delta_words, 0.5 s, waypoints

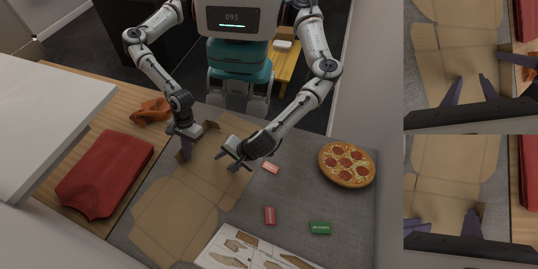R -141 745 432, -8 97 -24, -83 7 56, 0. L 2 740 397, -41 87 27, -72 -49 48, 51. Base. Camera 770, -9 81 58, 99 11 0

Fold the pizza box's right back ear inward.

R right 11 up 53 near 35 tipnear 1 cw 1 tipright 5 L left 1 down 10 tipaway 0 open 2 B500500500
